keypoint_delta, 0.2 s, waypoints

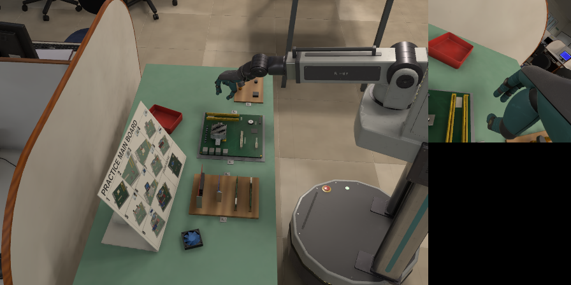R 37 1122 1399, -17 98 1, -80 -14 59, 32, tips 15 25 121, 23 72 123, 6 71 122, -8 31 78, -18 32 70. Base. Camera 1228, 0 71 71, 100 0 0

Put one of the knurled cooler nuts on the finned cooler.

R511504555528499504511505494t500497501i500501500m500502500r500500501l501500501 B500500500
